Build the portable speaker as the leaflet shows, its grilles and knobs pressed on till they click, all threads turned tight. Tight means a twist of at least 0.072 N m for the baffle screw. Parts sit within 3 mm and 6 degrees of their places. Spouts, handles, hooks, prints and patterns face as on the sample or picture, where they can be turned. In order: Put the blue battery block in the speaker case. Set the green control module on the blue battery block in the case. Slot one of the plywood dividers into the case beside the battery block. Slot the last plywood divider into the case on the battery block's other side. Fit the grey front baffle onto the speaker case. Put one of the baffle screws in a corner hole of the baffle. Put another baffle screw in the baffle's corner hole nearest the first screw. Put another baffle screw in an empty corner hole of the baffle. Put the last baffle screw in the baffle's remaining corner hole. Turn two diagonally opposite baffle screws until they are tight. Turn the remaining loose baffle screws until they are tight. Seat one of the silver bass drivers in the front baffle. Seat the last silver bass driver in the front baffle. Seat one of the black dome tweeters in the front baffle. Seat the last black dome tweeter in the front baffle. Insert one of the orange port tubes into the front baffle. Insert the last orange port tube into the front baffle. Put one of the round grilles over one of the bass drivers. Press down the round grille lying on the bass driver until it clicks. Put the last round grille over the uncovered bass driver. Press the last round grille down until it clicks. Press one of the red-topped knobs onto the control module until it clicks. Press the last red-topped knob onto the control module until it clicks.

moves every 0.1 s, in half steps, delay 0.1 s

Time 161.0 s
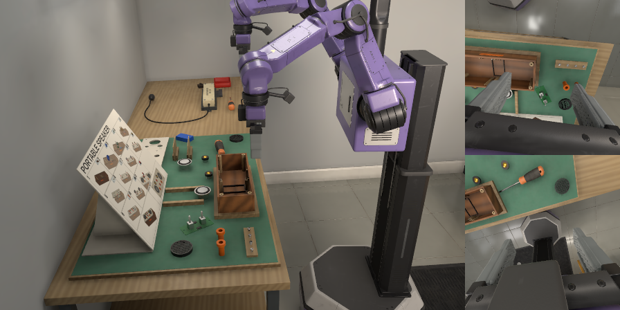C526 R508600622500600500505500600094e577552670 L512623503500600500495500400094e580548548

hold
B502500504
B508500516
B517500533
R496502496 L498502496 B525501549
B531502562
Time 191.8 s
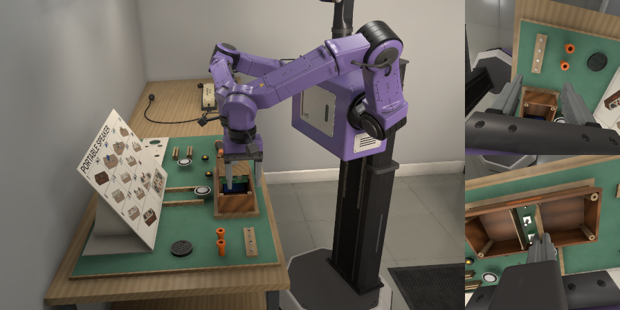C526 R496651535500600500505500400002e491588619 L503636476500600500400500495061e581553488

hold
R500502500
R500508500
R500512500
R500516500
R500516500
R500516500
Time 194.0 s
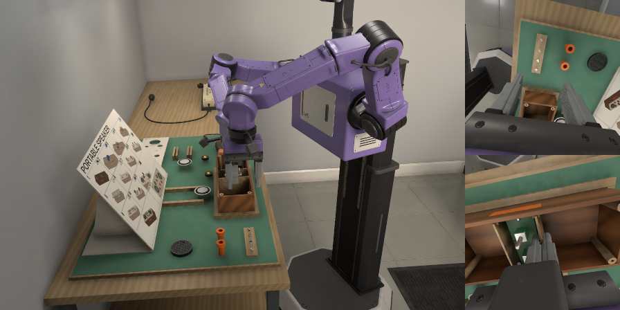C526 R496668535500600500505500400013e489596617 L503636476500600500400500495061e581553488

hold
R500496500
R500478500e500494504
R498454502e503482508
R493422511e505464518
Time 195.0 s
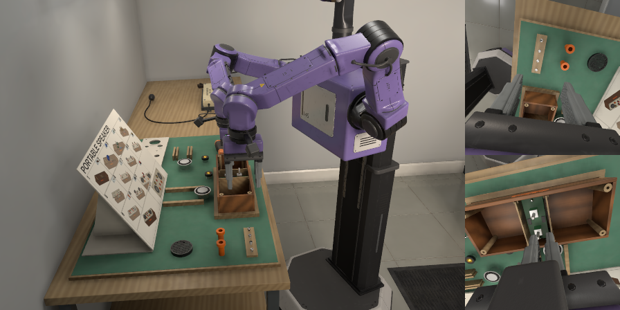C526 R490649543500600500505500400013e489587629 L503636476500600500400500495061e581553488

R402470640e500508632
R398486644500502500534e506518630
R398500646e511526624
R398510646500500500500e517534617
R398518646e520540607
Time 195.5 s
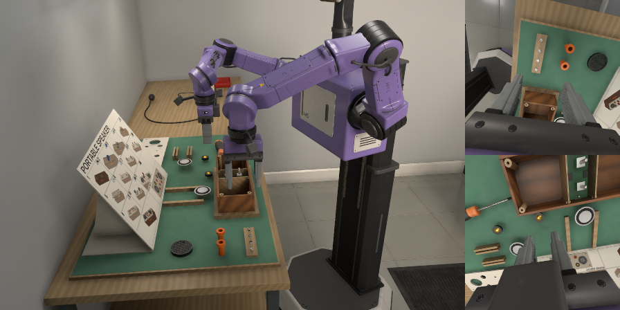C526 R471644569500600499504499400047e490590654 L503636476500600500400500495061e581553488

R398524646e523542599
R398528644e524542586
R398532644500502500500e526540576
R400538642e525538564
R400540642e524540556
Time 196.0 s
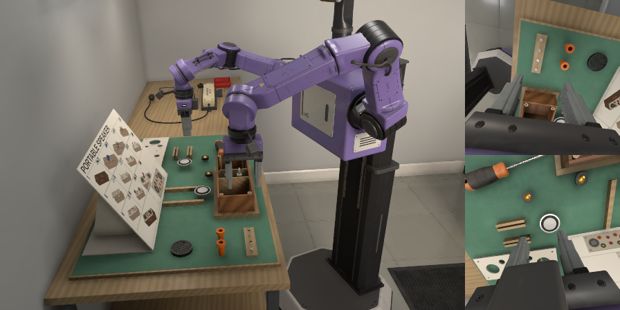C526 R451648596500600498504498400047e494598671 L503636476500600500400500495061e581553488

R402544642
R402546640
R402552640500500502500
R404556637
R404560635
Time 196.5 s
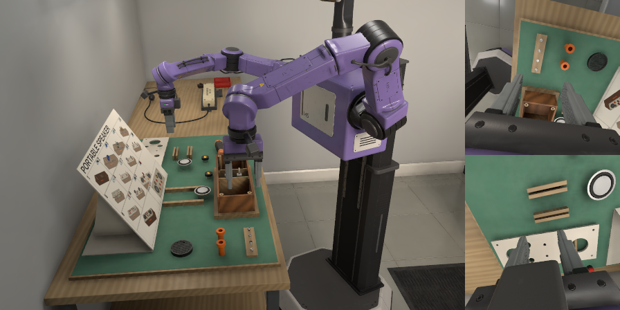C526 R432657623501600497504497400047e497604677 L503636476500600500400500495061e581553488

R409564631
R418564616500502502500e485530481
R431562597e484532477
R449554568
R467546545500500502500
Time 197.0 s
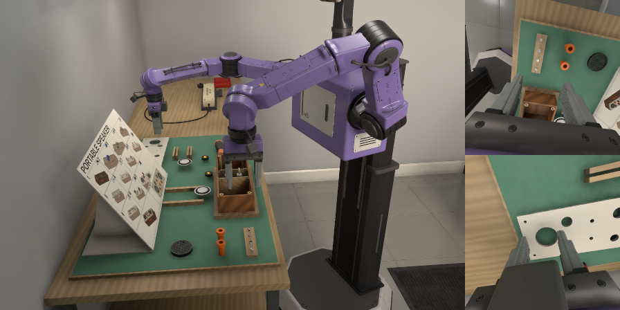C526 R415669646501600497503497400047e494610674 L503636476500600500400500495061e581553488

R482530521
hold
hold
hold
hold
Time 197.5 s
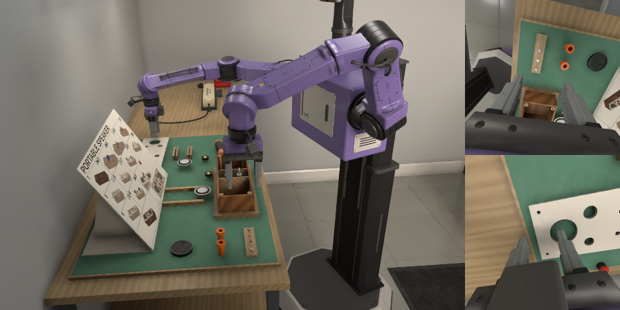C526 R412674650500600497503497400047e493612672 L503636476500600500400500495061e581553488

R500514498 L507496485
R500526498 L514496467
R500534498 L525510438
R500530498 L534530417
R500520498 L536552411
R500512498500498498460 L534564419
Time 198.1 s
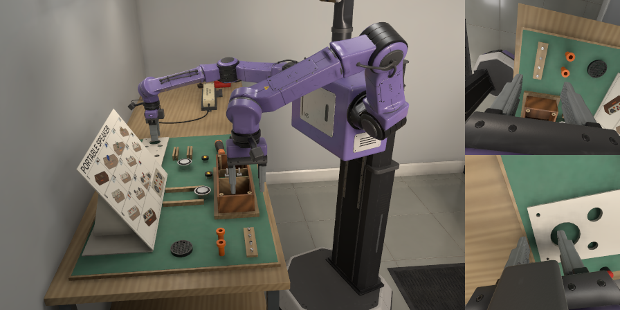C526 R412679650500600497503497400047e493613672 L507639466500600500400500495061e584555483

R500504498498500500460 L526562442
R500502500498500500460 L515552465
L507534483
R500500502500500500500 L504518494
hold
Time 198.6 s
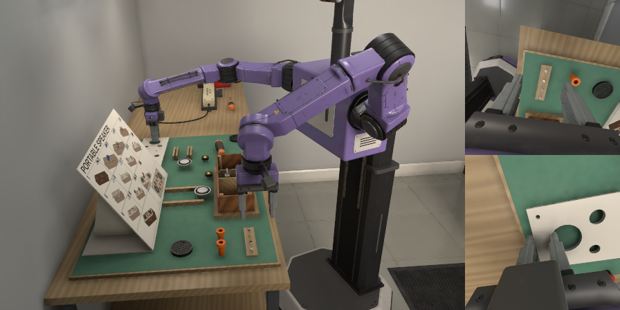C526 R412680650500600497503497400023e493613672 L510648458500600500400500495061e585559478

R500498502
R508486503
R518470505
R542452503
R564440503
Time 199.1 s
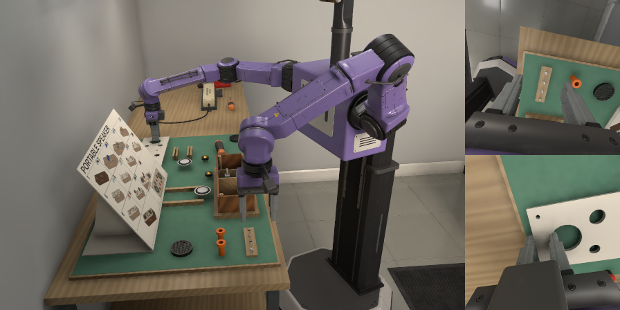C526 R413677650500600497503497400023e495612675 L510648458500600500400500495061e585559478

R584434498
R594434491
R595434481
R594436469
R591438459
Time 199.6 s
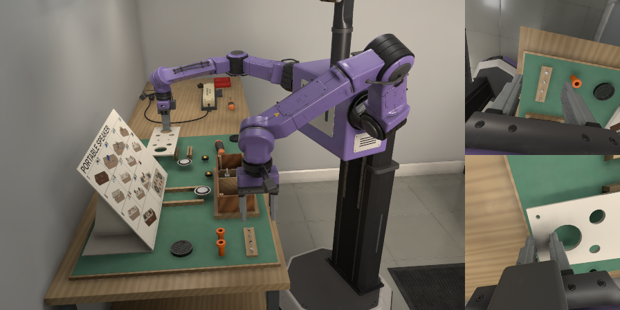C526 R429665649499600497503497400023e506608689 L511648458500600500400500495061e585559478

R588442449
R586446440
R583450432
R579452426
R574456420
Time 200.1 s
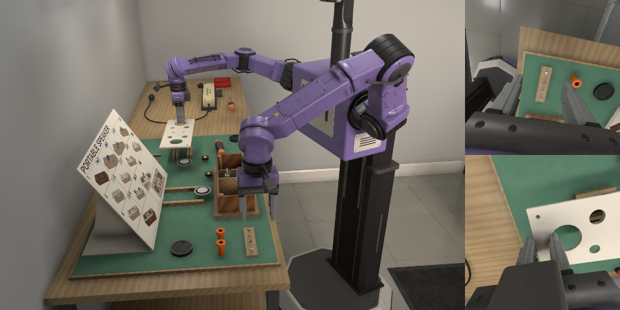C526 R445655639499600497503497400023e511607693 L511648458500600500400500495061e585559478

R570458415e489492491
R568462411498502498500
R563464407498506498500
R561468405498512498500
R559470401498520498500
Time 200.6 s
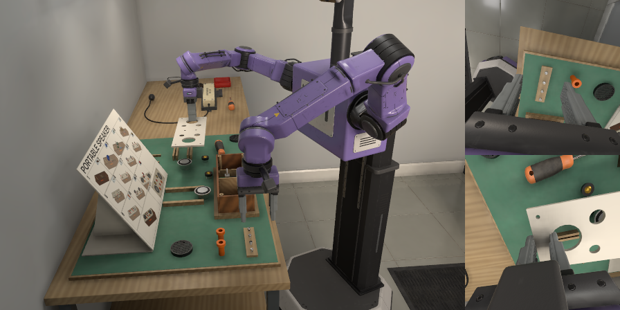C526 R459647623500600497502497400023e508604690 L511648458500600500400500495061e585559478

R557474400500528498500
R553476398500538498500
R551478398500544498500e460464445
R548480396498552498500e462462441
R546480394498558498500e461460433
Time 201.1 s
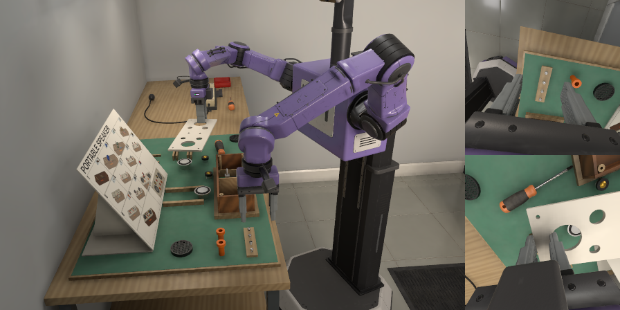C526 R469642604500600498479498402023e501597680 L511648458500600500400500495061e585559478

R544482392498564498500
R542486393500568498500
R540488393500574498500
R540490393500578498500
R538492395498580498500e483450407
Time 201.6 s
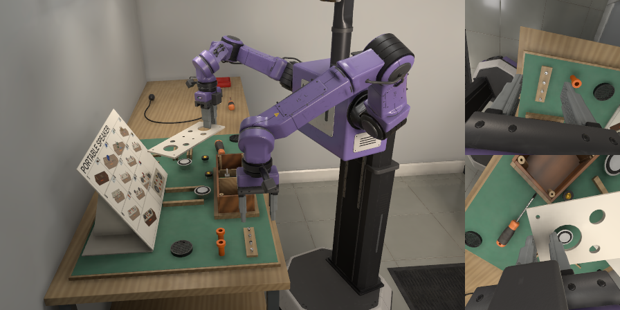C526 R477640583500600498439499421023e495587664 L511648458500600500400500495061e585559478

R536494395498582500500e489452407
R533496399498582500500e495456406
R531498401500582500500e501456406
R529498404500582498500
R527500406500582500500
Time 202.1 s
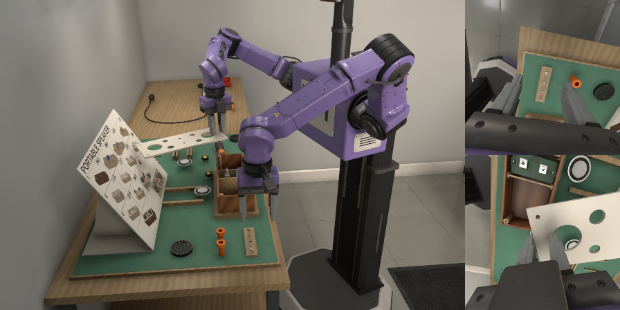C526 R484639563501600499407500464023e494577645 L511648458500600500400500495061e585559478

R525502410498582500500
R524504412498582502500e523466410
R522506414498582500500e525472410
R522506414500582500500e527476410
R520508416500584500500e531480409
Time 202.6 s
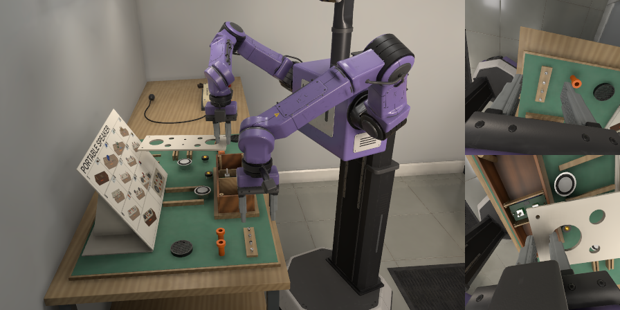C526 R489640546501600499402501519023e498571627 L511648458500600500400500495061e585559478

R520510416500584502500e535484409
R518514418500582502500
R518516418500582502500
R518518420500582500500
R516522423500582500500
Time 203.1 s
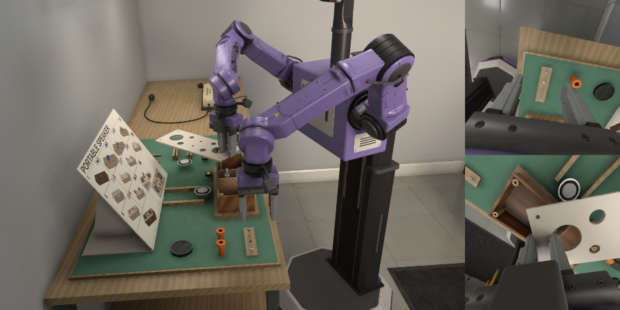C526 R493642530501600499427501568023e505569610 L511648458500600500400500495061e585559478

R516526423500582502500e540516415
R514534425500582502500
R515544429500580502500
R513556435500574502500
R510556449500556502500e518544445
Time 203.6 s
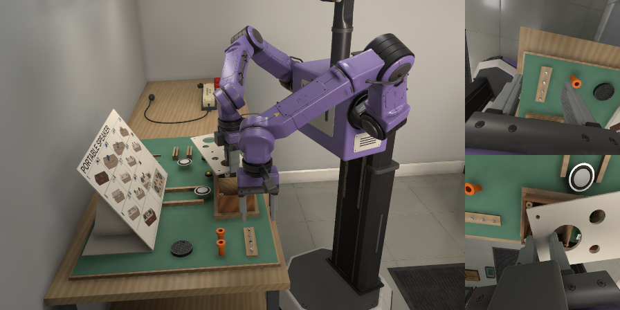C526 R496649515500600500474500597023e513573594 L511648458500600500400500495061e585559478

R506550467500536500500e499544464
R503534486500518500500e491532485
hold
R500506500
hold
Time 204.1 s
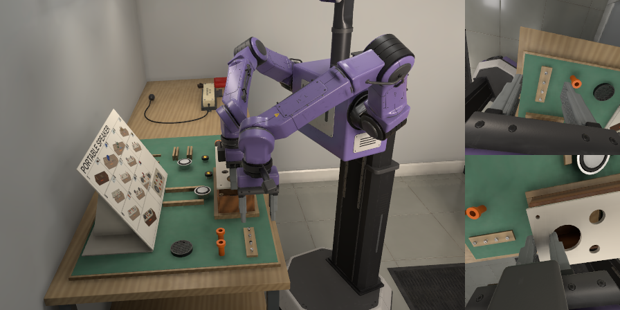C526 R497656510500600499495501600023e513579590 L510648458500600500400500495061e585559478

hold
R500500500502500500500
hold
hold
hold
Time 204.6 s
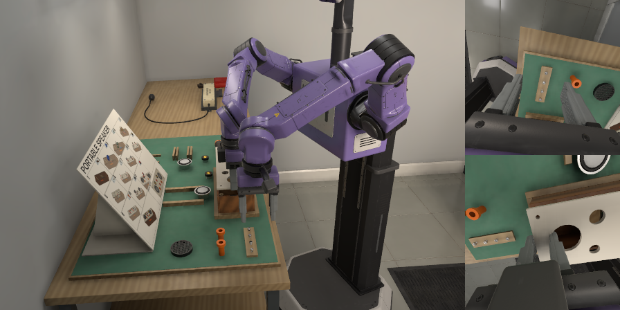C526 R497657510500600500495500600023e513579589 L511648458500600500400500495061e585559478

L500500500
R502502502
R502508502
R500512502
R500514502
R500512502
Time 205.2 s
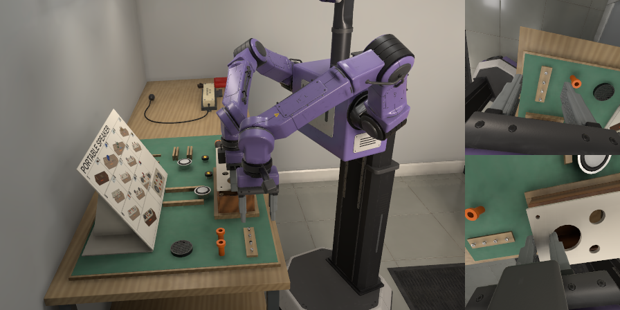C526 R497658510500600500495500600023e513580589 L511648458500600500400500495061e585559478

R500512502
R500512502
R500514500
R500514500
R500514500
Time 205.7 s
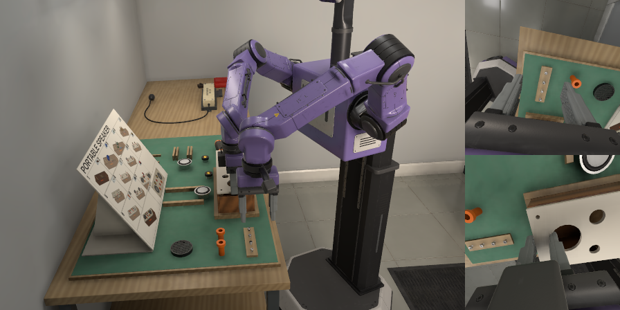C526 R497661510500600500495500600023e513581589 L511648458500600500400500495061e585559478

R500514500
R502512502
R502508502
hold
R500498500
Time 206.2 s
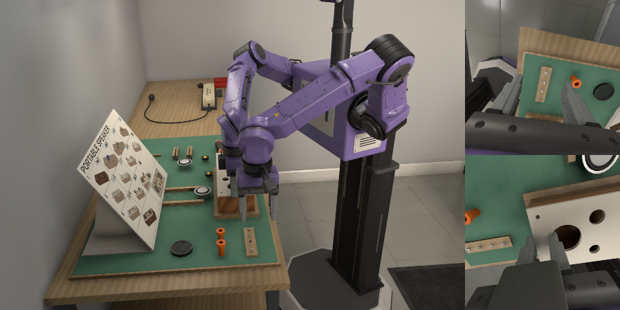C526 R497663510500600500495500600023e513581588 L511648458500600500400500495061e585559478

hold
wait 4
R500500502500500500513
hold
hold
hold
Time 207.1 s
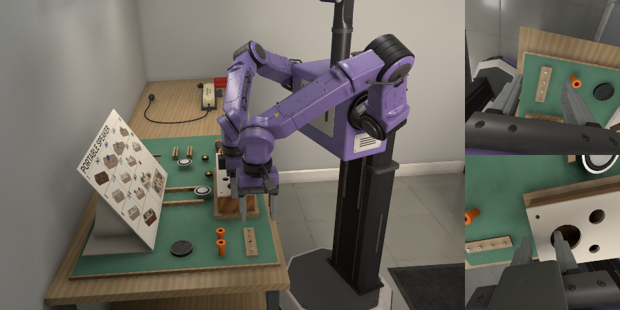C526 R497663510500600500495500600036e513581588 L511648458500600500400500495061e585559478

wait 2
R498490502500498500500 L499498508
R496472506500496500500 L497496520
R484452523500486500500 L493506545
R464438549500470500500 L487526571
R440434579500450500500 L483556598500500500460
R417434604500434500500e444466604 L480584614500500500460
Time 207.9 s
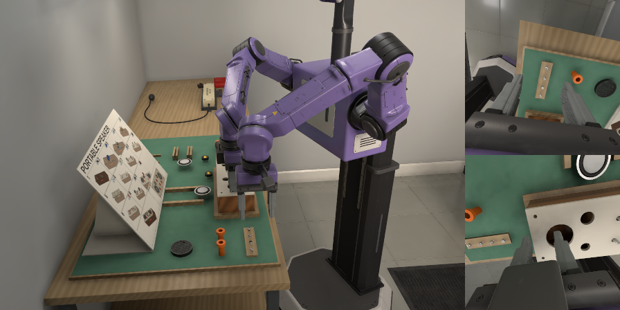C526 R494656514500600500486500599036e510576595 L509650464500600500400500495061e582558481

R403440620500424500500e437476619 L480598614500500500460
R397446628500420500500e437488627 L483600601
R395452632500418500500e443500627 L488590577
R396454634502416500500e451510624 L494572553
R396458634502414500500e457518620 L496550528
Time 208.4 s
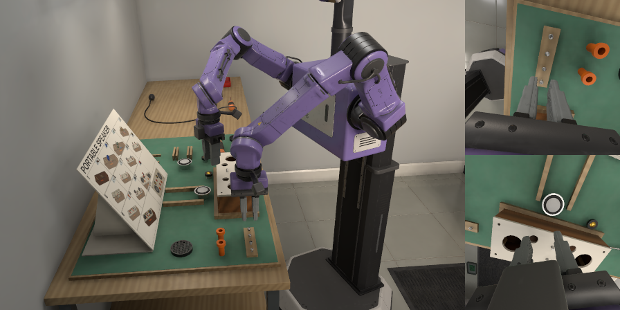C526 R475645537500600499440501580036e499573618 L506668484500600499400500495019e570560487

R394462634502414500500e464524613
R394466636502414500500e470530607
R392470638502414500500e475536598 L500504502
R392472638502414500500e481540590
R392478636502414502500e484542579
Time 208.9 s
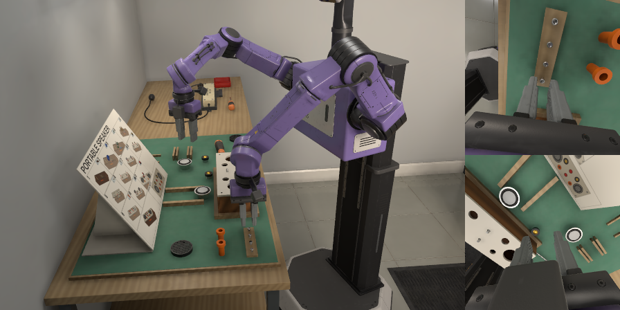C526 R455637562500600499406501535036e492579639 L505673486500600500400500495019e568561487

R399482628502420502500e487540567
R410490615502428500500
R429498594502442500500
R447508568500458500500
R467512543500474502500
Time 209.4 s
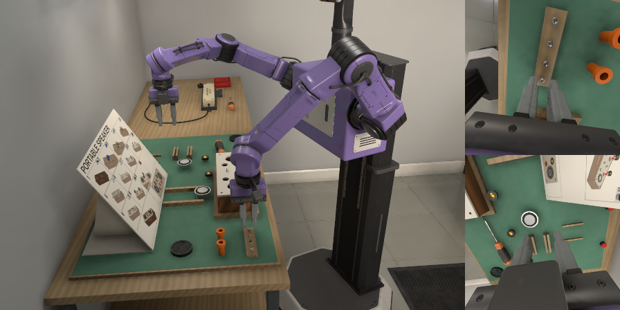C526 R437635584501600500401501486036e490586649 L505673486500600500400500495019e568561487

R484508521500486502500
R493504509
hold
hold
hold
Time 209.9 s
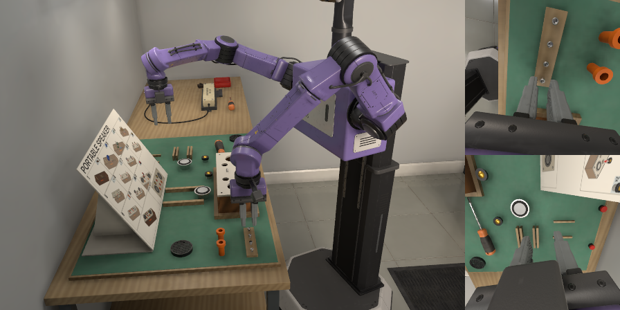C526 R434636588500600500403500478036e490587651 L505673486500600500400500495019e568561487

L500514500
L500526500
L500534500
L500532500
L500522500
L500512500500500500488
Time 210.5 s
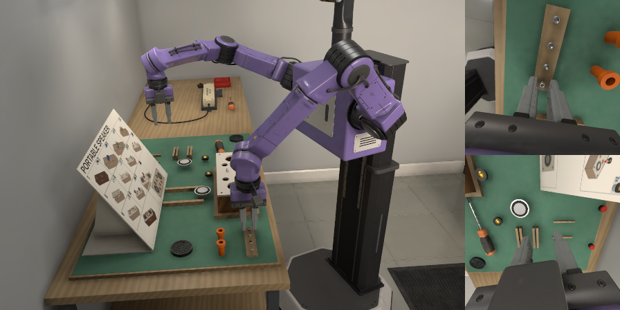C526 R434636588500600500403500478036e490587651 L505678486500600500400500495019e565564487

hold
hold
hold
hold
L500500500500500500497e512514471
L500500500500500500504e524530444
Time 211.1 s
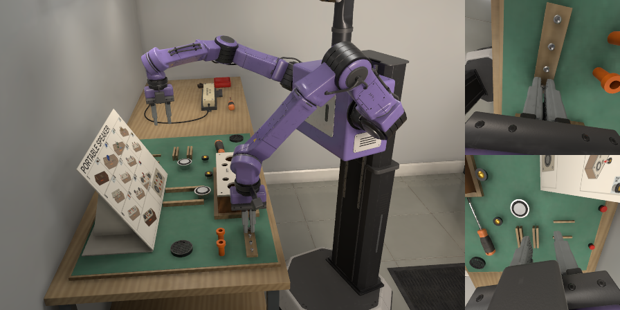C526 R434636588500600500403500478036e490587651 L505678486500600500400500495008e565564486

Le534546421
Le538558413
Le540568411
Le540578415
Le538584421
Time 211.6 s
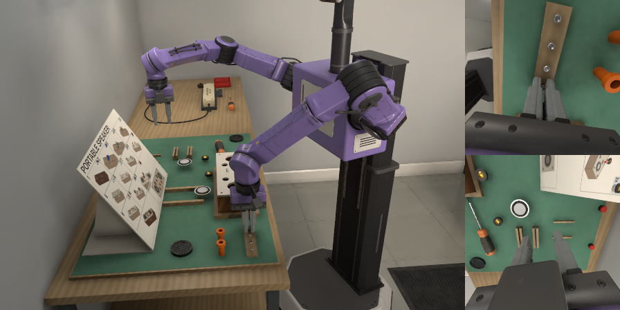C526 R434636588500600500403500478036e490587651 L505678486500600500400500495008e572574471

L500492500e533574437
L500470500e531542460
L497442510e523504486
L492412533e515472509
L485394563
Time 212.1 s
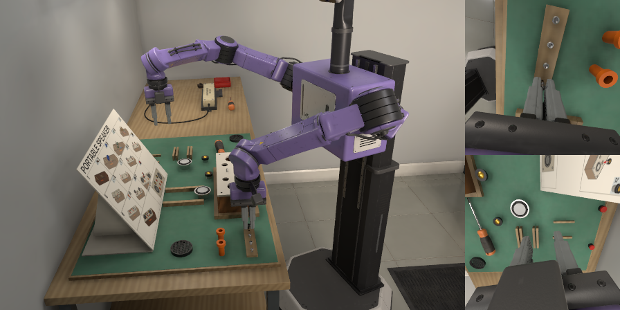C526 R434636588500600500403500478036e490587651 L505672487500600500400500495008e577582463

L477392596
L469402623
L466418641e445446572
L463434653e436454581
L462446659e432464587
